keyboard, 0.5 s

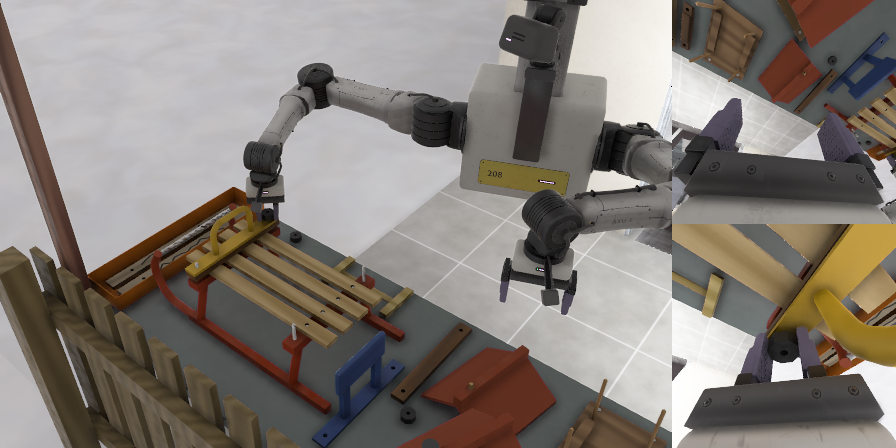R -199 1095 1451, 0 100 0, -100 0 -7, 32. L 334 863 888, 0 100 0, -95 0 31, 94. Base. Camera 1298, -1 62 79, 100 2 0

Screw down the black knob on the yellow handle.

R> e3 z12
